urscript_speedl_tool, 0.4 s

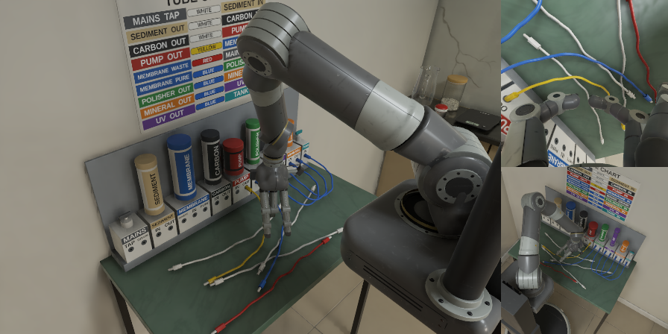R 53 745 896, -6 100 0, 19 1 -98, 13, tips 0 -20 158, 30 124 157, 0 17 160, -30 124 157. Base. Camera 1715, 0 55 84, 100 0 0

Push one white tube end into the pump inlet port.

speedl(in_tool([-0.055, 0.171, 0.024, -0.13, 0.09, -1.20]), a=5)
rq_move(233)
set_thumb([0.000, 0.000, 0.000])
set_index([0.000, 0.000, 0.000])
set_middle([0.000, 0.000, 0.000])
set_ring([0.000, 0.000, 0.000])
set_base([0.000, 0.000, 0.000])
